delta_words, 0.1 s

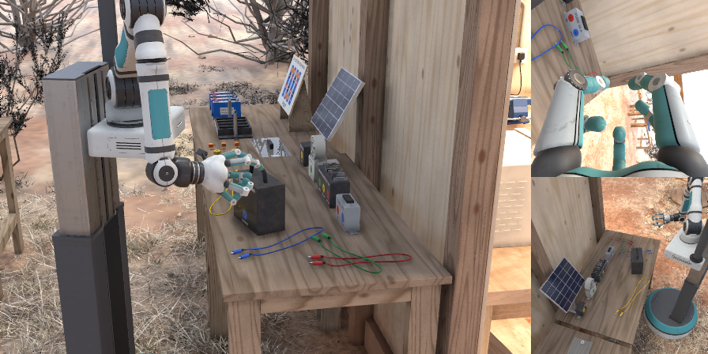R -38 603 1715, 90 19 40, 44 -30 -85, 50, tips 0 -37 146, 33 -10 146, 21 28 147, -16 22 108, -26 -8 108. Base. Camera 897, 0 33 94, 100 1 0

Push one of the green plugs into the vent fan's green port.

R right 0 tipaway 0 close 1t500500500i500500500m500500500r500500500l500500500 B533520501
